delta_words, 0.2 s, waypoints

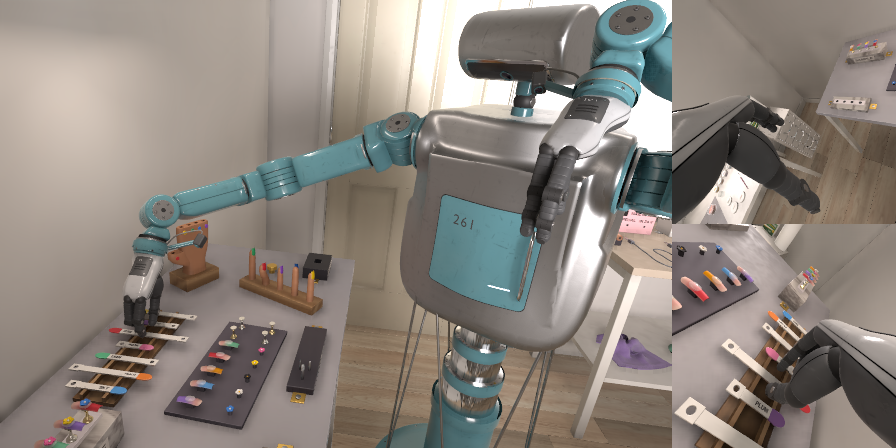R -333 491 690, 0 100 0, -10 0 -99, 11, tips 15 28 124, 15 65 126, 7 44 74. L 256 139 455, 0 100 0, 63 0 78, 96, tips 15 12 123, 21 -106 124, 4 -106 125. Base. Camera 532, 3 35 94, 100 -7 0

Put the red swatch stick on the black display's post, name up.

R down 15 tipaway 0t500500500i500500500m500500500 L right 0 tipaway 0 B500500500
